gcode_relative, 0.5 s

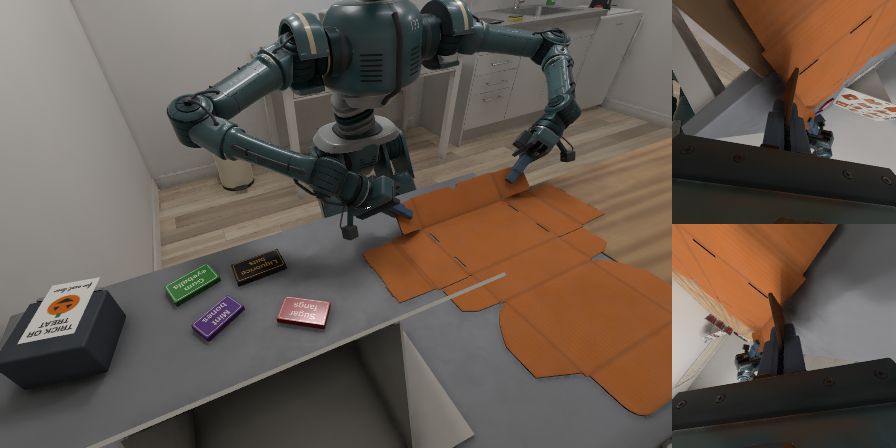R 432 -145 45, 14 79 -60, -64 -39 -66, 3. L 431 163 44, 17 -78 -61, 63 -38 67, 3. Base. Camera 903 -503 489, -72 30 -63, 42 91 -5

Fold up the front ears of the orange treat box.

T1 G91 G1 X10.4 Y-3.8 Z-0.6 A-7.3 B23.2 C-22.9 S0.5
T2 G91 G1 X9.9 Y3.1 Z-0.1 A6.6 B23.9 C22.6 S0.2
